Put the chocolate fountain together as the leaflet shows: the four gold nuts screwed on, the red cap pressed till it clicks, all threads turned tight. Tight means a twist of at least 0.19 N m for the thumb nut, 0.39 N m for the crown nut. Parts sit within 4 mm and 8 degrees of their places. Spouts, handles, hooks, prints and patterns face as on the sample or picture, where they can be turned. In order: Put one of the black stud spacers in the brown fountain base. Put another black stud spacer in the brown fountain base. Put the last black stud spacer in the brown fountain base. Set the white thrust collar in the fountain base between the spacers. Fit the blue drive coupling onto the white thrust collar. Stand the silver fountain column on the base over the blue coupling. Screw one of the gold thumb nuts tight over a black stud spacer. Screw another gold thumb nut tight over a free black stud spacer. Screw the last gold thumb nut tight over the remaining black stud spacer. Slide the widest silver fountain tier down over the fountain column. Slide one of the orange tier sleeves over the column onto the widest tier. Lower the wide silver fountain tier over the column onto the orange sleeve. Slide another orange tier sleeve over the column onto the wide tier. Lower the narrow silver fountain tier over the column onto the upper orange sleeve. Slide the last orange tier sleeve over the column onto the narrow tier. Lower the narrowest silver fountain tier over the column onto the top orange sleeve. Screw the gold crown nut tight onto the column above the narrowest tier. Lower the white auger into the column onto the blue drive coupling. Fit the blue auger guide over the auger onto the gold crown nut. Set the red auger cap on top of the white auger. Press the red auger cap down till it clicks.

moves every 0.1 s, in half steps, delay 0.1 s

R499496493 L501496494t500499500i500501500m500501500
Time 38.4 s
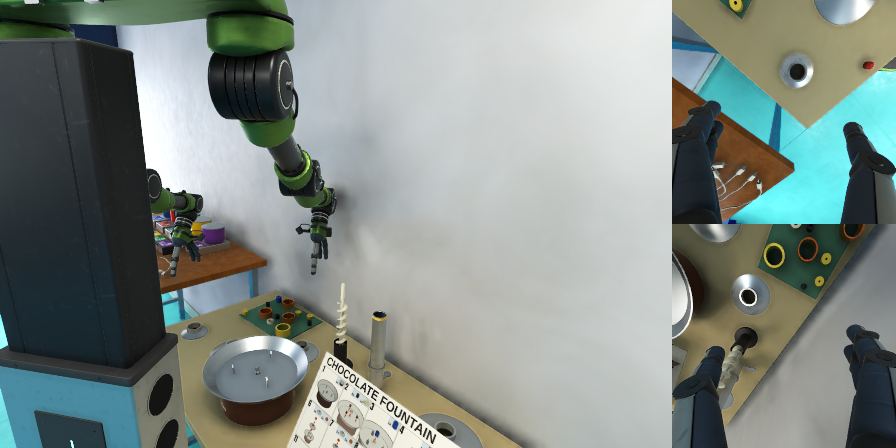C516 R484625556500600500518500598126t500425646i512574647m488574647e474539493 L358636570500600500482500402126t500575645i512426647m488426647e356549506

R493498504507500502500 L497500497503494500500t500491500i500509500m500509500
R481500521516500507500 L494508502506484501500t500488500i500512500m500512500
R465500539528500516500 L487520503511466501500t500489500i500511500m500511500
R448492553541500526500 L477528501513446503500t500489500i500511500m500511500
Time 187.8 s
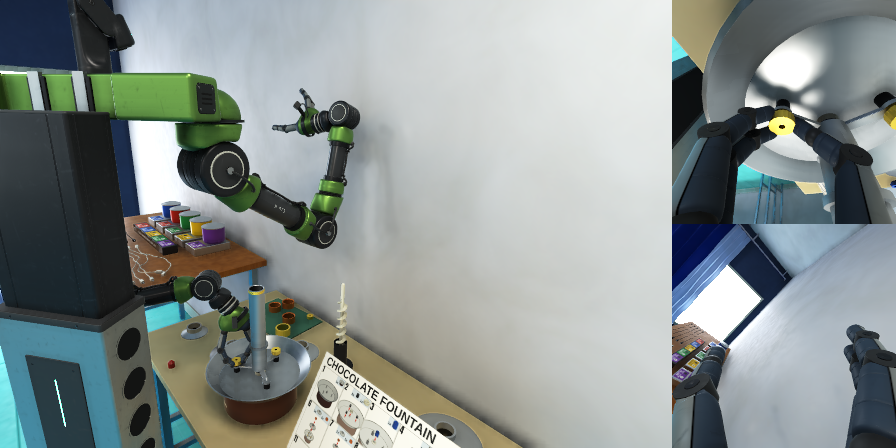C516 R459496569441471575563425521126t500425646i512574647m488574647e483579509 L429669476507596474596500527015t500517643i512482646m488486646e323622472

L494498502500458500500t500501500i500500501m500499500
L493498501500422500500t500502500i500498500m500498500
L492500499500392500500t500503500i500497500m500497500
L493500498502372499500t500502499i500497499m500497499
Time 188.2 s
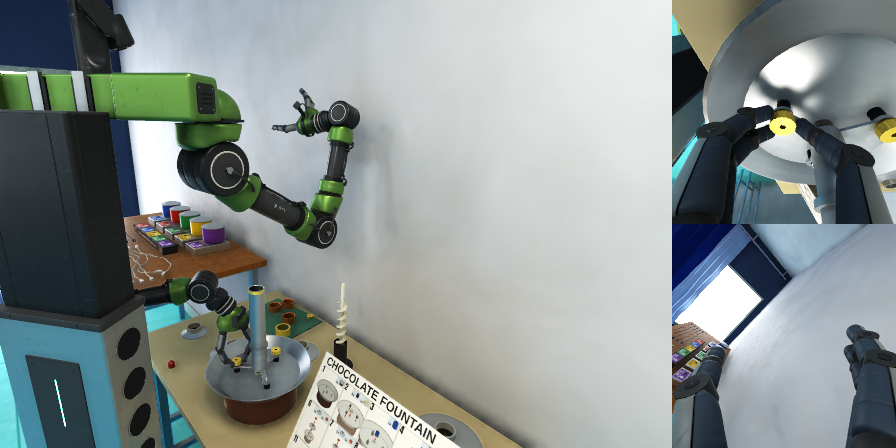C516 R459496569441471575563425521126t500425646i512574647m488574647e483579509 L429669476513596476587501549021t500520644i512481647m488484647e321622472

L495498497502362499500
L497496497503360497500
L499496496503358497500i500499500
L499494496503358497500
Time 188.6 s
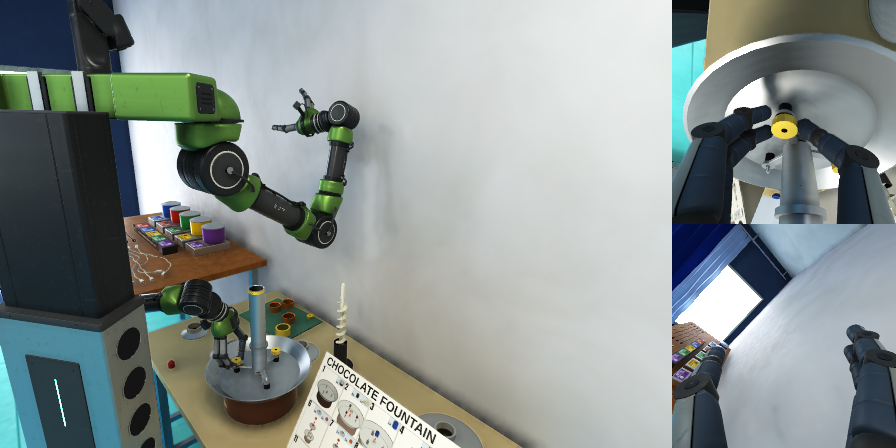C516 R458496569441471575563425521126t500425646i512574647m488574647e483579509 L428670476523596488542502591025t500522644i512478646m488482646e321622472

L499496496503362497500
L499496496502374499500t500499500
L499496496503408500500m500499500
Lt500500501i500499500m500496500
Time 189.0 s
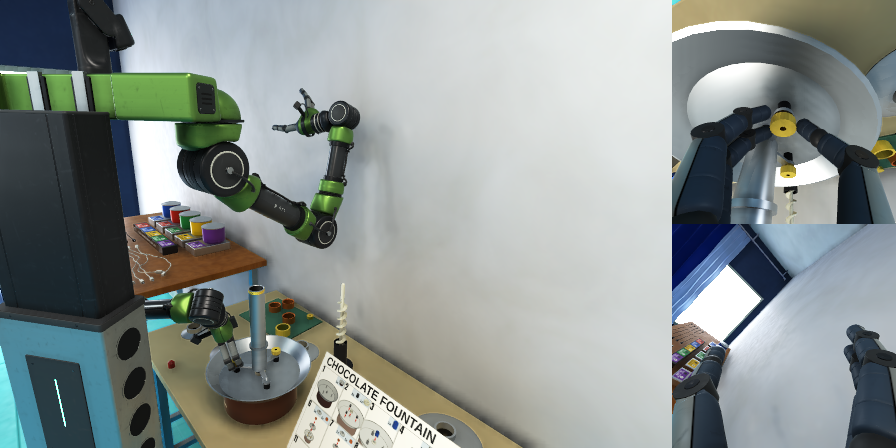C516 R459496569441471575563425521126t500425646i512574647m488574647e483579509 L428669476526596510463501593024t500521643i512478646m488481646e334621470

hold
hold
hold
hold
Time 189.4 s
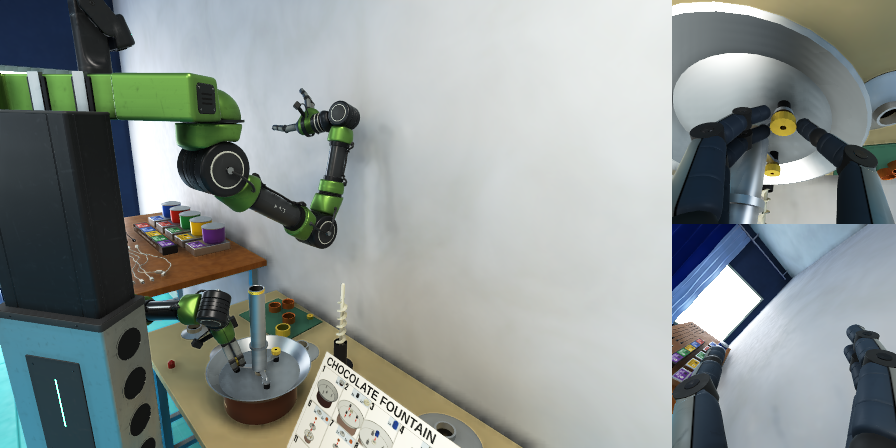C516 R459496569441471575563425521126t500425646i512574647m488574647e483579509 L428669476524596515449500586027t500522644i512477646m488478646e339620468

L497500500500502500500t500499501i500503500m500503501
L497500500500504500500t500498501i500504500
Lt500497501i500504500
L497498500500506500500t500496500i500504500m500505500
L497498500500506500500t500501500i500504500m500505500
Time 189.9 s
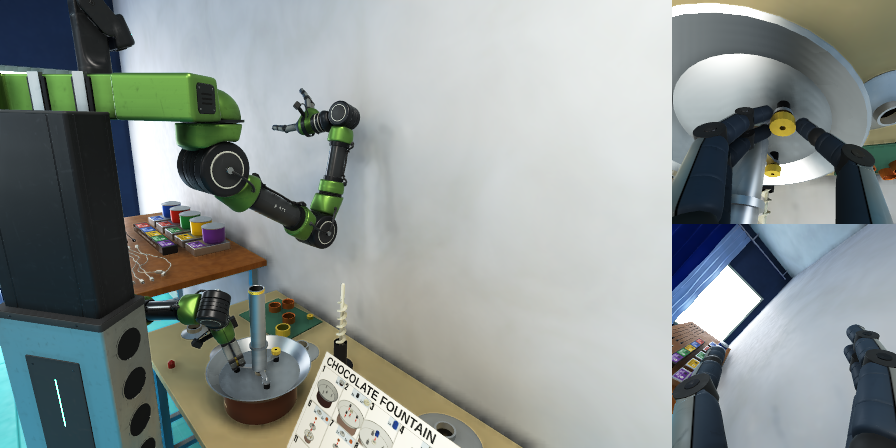C516 R459496569441471575563425521126t500425646i512574647m488574647e483579509 L428669476524596514450500587023t500520645i512480646m488480647e339620468

L499498498500510500500i500499500m500506500
L498500501500530500500t500487495i500509497m500509496
L498500501500554500500t500474488i500519492m500519491
L497500503499582498500t500472486i500521491m500520490
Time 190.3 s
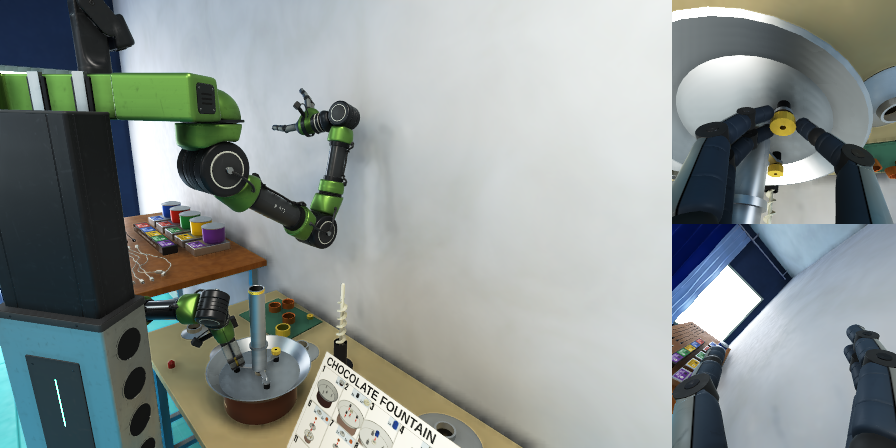C516 R459496569441471575563425521126t500425646i512574647m488574647e483579509 L428669476524596513455500589021t500520645i512481646m488483647e338620469

L497498503499602498500t500476488i500519492
L498498501502614499500t500474487i500522491m500521491
L498498501502620499500t500472485i500525489m500524489
L497498500503622497500t500470484i500528487m500524488
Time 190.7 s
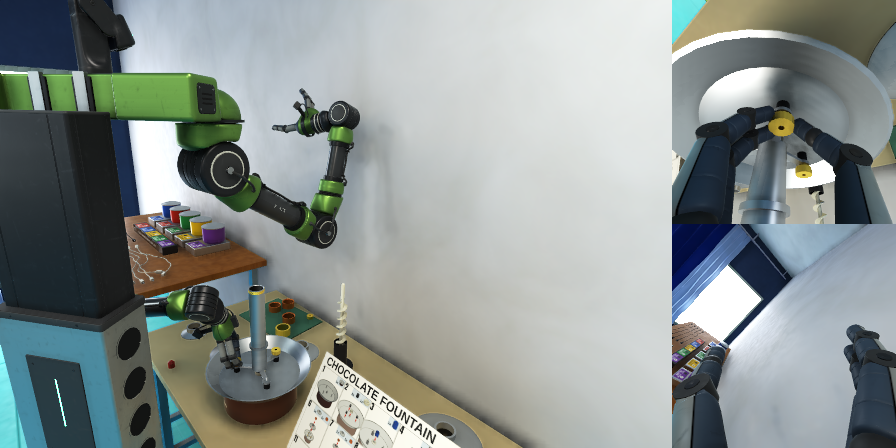C516 R459496569441471575563425521126t500425646i512574647m488574647e483579509 L429669476527596499501501600016t500517644i512481646m488484646e328621471

L494498502502620499500m500520490
L494498502503612497500i500529486m500518491
L491496505503598497500t500470483i500527488m500516491
L490496506502568496500
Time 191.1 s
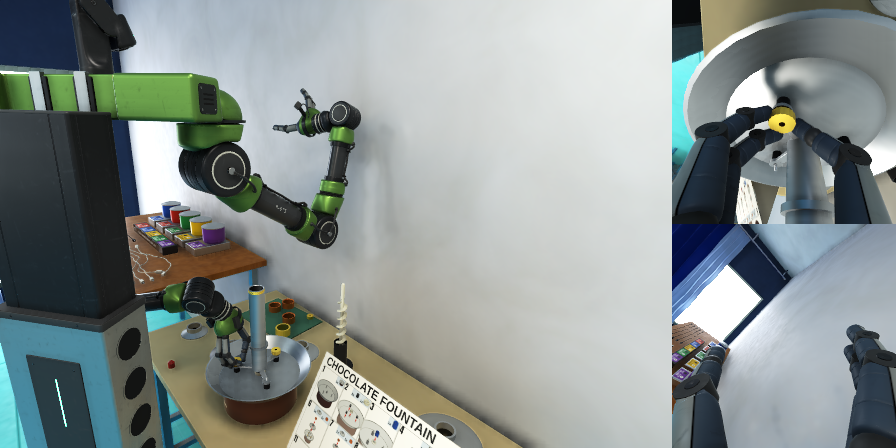C516 R459496568441470575563425521126t500425646i512574647m488574647e483579509 L430669475521596483560502580011t500515643i512480646m488493644e321622472

hold
Lt500474485i500530487m500502499
Lt500473484i500533485m500503499
hold
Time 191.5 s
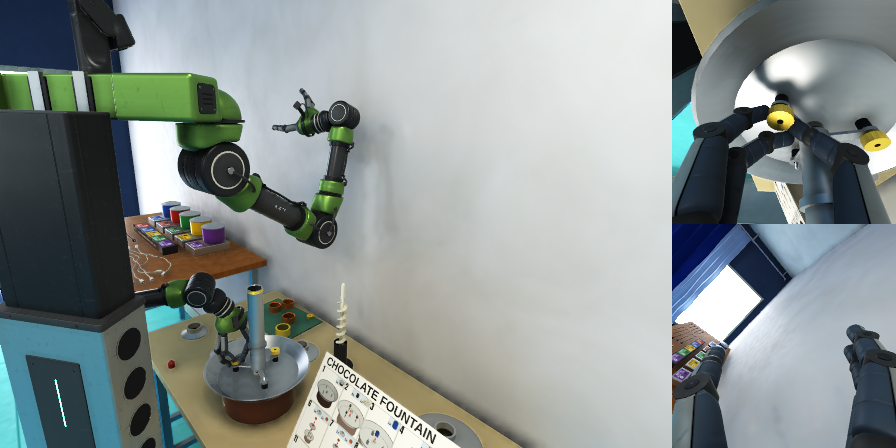C516 R459496569441471575563425521126t500425646i512574647m488574647e482579509 L429669476517596478580500560004t500513643i512478647m488504637e320622472

hold
hold
hold
hold
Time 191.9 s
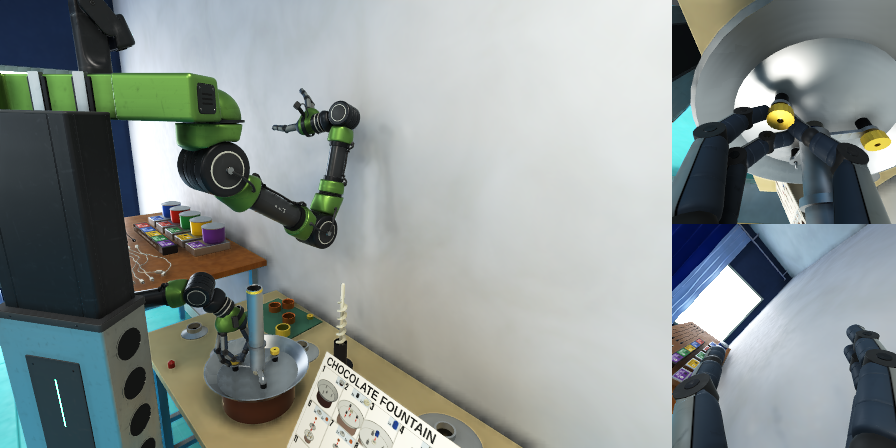C516 R459496569441471575563425521126t500425646i512574647m488574647e482579509 L429669476516596477580500560004t500512642i512478647m488504638e320622472

L494498499
hold
L494498499502502499500
L496498498502520499500
L495498497502544499500
L495498497500548500500
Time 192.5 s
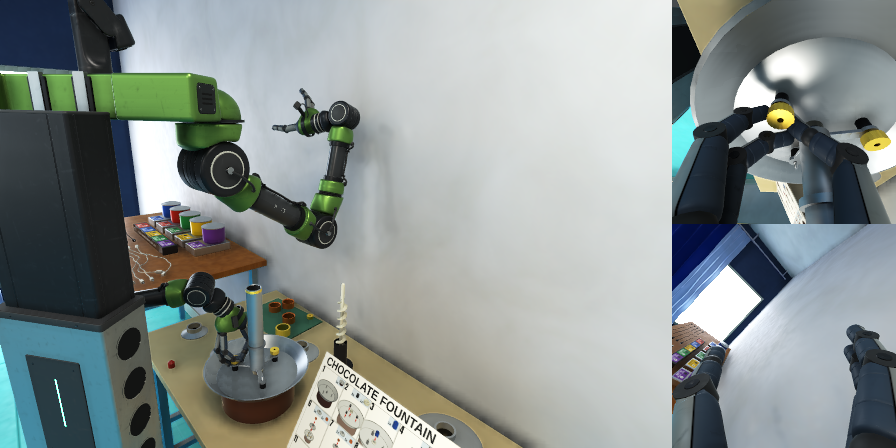C516 R459496569441471575563425521126t500425646i512574647m488574647e483579509 L429669476516596477581500558003t500512642i512478647m488504638e320622472

hold
L496498501502518499500t500475486i500534485
hold
hold
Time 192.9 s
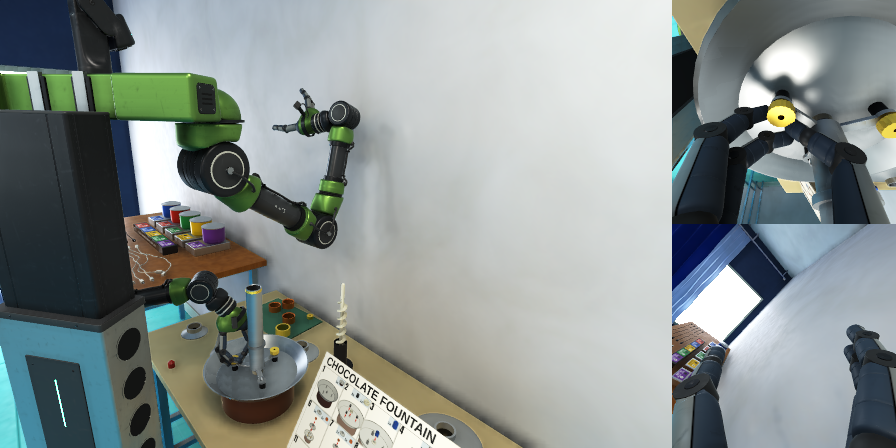C516 R459496568441470575563425521126t500425646i512574647m488574647e483579508 L429669475511596474591500541001t500509641i512479647m488504638e321622472

Lt500477487i500534484m500505498
Rt500501500i500499500m500499500 Lt500479488i500531486
R498510504503500497500t500510500i500490500m500490500 Lt500490495i500515495m500502499
R500528513505498493500t500512500i500488500m500488500 L494500505t500501500i500500501m500499500
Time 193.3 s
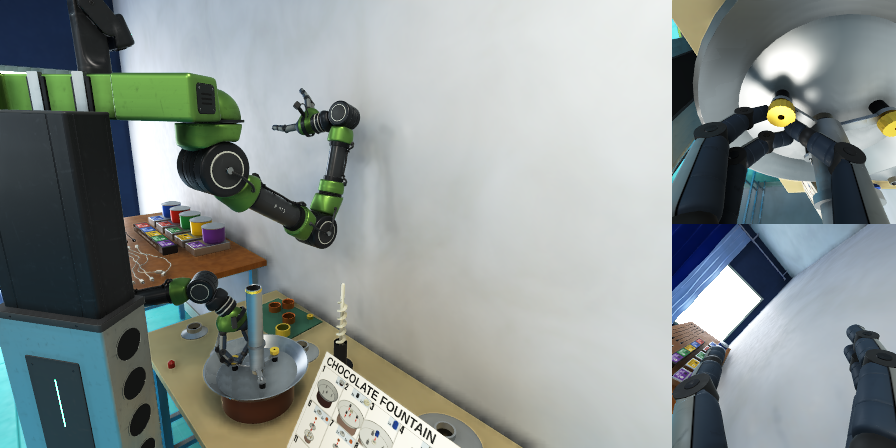C516 R459496568441471575563425521126t500425646i512574647m488574647e483579509 L429669475511596474592500540001t500509642i512479647m488504638e321622472

R503562529510500487500t500511500i500489500m500489500 Lt500502500i500498500m500498500
R506594542515502480500t500510499i500490499m500490499 Lt500502500i500498500m500496501
R507626552519506473500t500511500i500489500m500489500 L497500503t500502499i500497499m500495500
R508648556520510468500t500511500i500489500m500489500 L497498503t500507501i500496499m500485504
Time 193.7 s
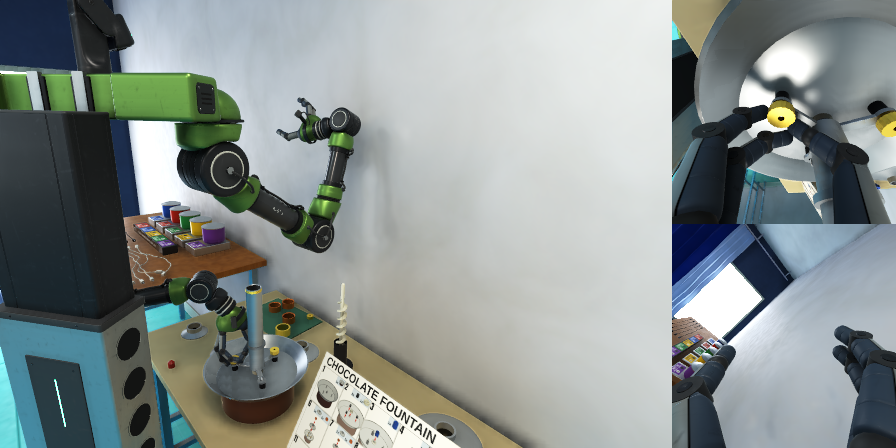C516 R459501571439470574560422518107t500437646i512561647m488561647e480584507 L429669475511596475592500540005t500512643i512476648m488503638e320622472

R506660557519514461500t500512500i500488500m500488500 L496484501t500510502m500482506
R503666557515516456500t500511500i500489500m500489500 L497466500t500512503i500499500m500482507
R502668553510514450500t500511500i500489500m500489500 L490448516499488498500t500507502i500502500m500486505
R500670550506512445500t500511500i500488500m500488500 L479436544495470497500t500502501i500504500
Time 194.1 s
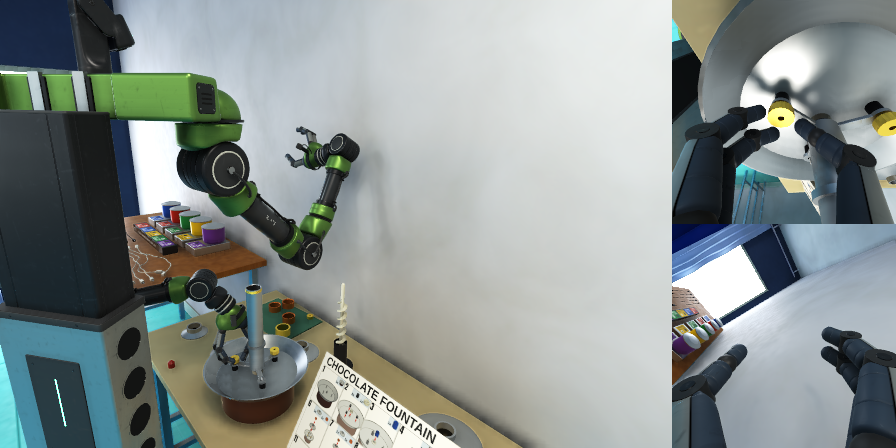C516 R461527582438474574544410505077t500452646i512546647m488546647e471595502 L428667476511596475592499540025t500522644i512473647m488486644e320622472

R500670547501510439500t500511500i500488500m500488500 L463446583495454494500
R497672547496508436500t500512500i500488500m500488500 L450470620494442492500m500498501
R496670542490506432500t500502500i500498500m500498500 L438498644495438494500m500498500
R497670539483502430500t500513497i500490498m500490498 L435514653495438494500i500501500m500499500
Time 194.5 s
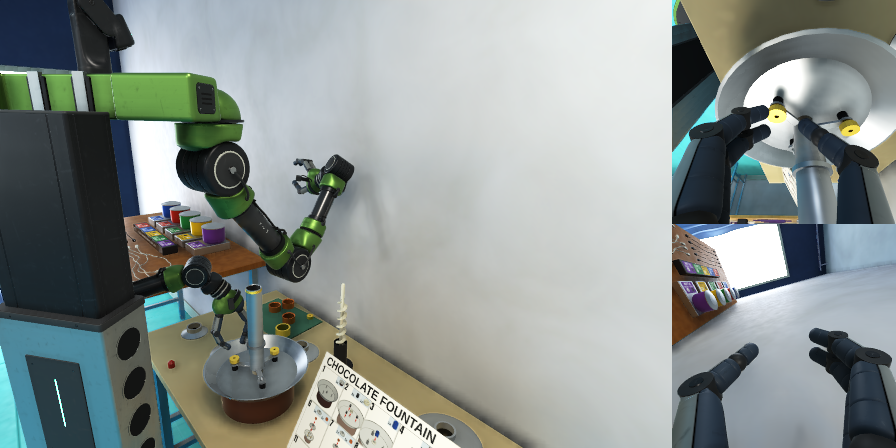C516 R462554590437491577516401500051t500465646i512533647m488533647e463602497 L424659486519595475582499557029t500524645i512476647m488478646e317622471

R497670534477498428500t500505500i500496500m500496500 L434524657498440494500
R498670528471494428500t500513497i500490498m500490498 L434530657500440494500
R497672521465490427500t500499501i500500501m500500501 L434534657500440494500
R497674513458486428500 L434534657500440494500
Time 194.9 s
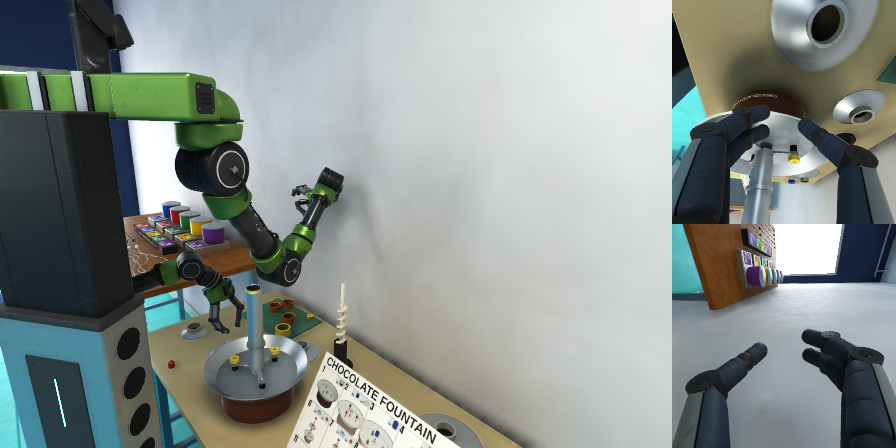C516 R462582596439521577478403510036t500474645i512526646m488526646e457605496 L415662511529594480560498580029t500524645i512477647m488477646e312621467

R498672501452484430500 L432536656500440494500
R501672492449484433500i500501500m500501500 L432536656500440494500
R506670482447484437500 L432536656501440492500
R511670475447484440500 L432534656501440492500
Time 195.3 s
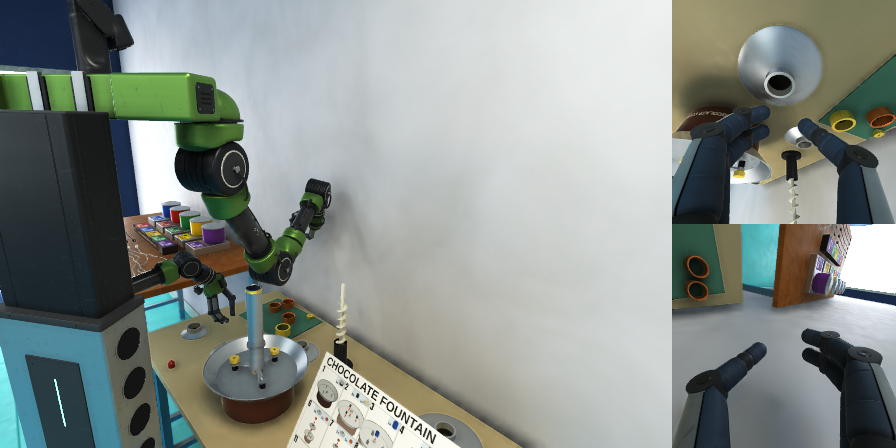C516 R462606597447554565447419525038t500472645i512527647m488527647e450606499 L406667532536593489535498594029t500524645i512477647m488477646e315621466

R517670470450482443500 L433534650501442492500
R520672468452480443500 L438530641502448493500
R524672469460476442500 L447526617500456494500
R527672473467472445500 L461520590502466496500
